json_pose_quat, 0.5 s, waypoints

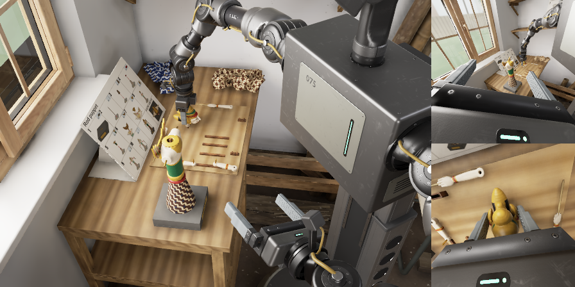R 199 -733 811, 2 -4 -100, -59 -81 2, 59. L 379 128 1304, 7 -100 -7, -92 -4 -39, 110. Base. Camera 641 552 1941, -29 -66 -69, -90 44 -5
{"right": {"position": [0.199, -0.733, 0.811], "rotation": [0.016, 0.950, -0.312, 0.015], "gripper": 0.059}, "left": {"position": [0.379, 0.128, 1.304], "rotation": [0.357, 0.425, -0.596, 0.580], "gripper": 0.110}, "base": [0.000, 0.000, 0.000]}

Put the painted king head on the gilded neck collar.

{"right": {"position": [0.228, -0.676, 0.958], "rotation": [0.015, 0.951, -0.308, 0.011], "gripper": 0.050}}
